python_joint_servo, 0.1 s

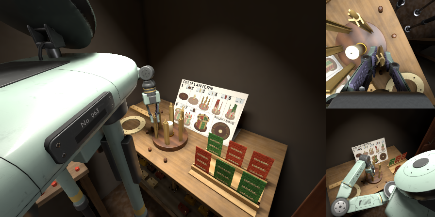R joints -55 107 71 134 52 86 -111, 479 -119 169, -20 -11 -97, -49 87 0, 17. Torso joints 612. Base. Camera -148 -327 631, 83 21 -52, 20 -98 -7
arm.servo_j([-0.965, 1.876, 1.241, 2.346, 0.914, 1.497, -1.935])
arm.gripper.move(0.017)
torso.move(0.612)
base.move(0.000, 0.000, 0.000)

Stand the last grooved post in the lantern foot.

arm.servo_j([-0.965, 1.875, 1.243, 2.347, 0.916, 1.496, -1.935])
arm.gripper.move(0.030)
